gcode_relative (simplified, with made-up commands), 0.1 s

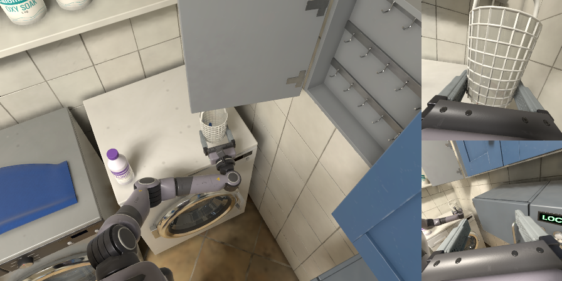R 289 -336 356, 71 70 -7, 70 -72 -5, 94. L 479 589 116, 16 98 9, 99 -16 1, 88. Camera 193 -30 1136, 21 49 -85, 90 -43 -2

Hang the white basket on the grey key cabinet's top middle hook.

T2 G91 G1 X2.8 Y-14.2 Z4.8 A0.1 B0.4 C-2.9 S80.0
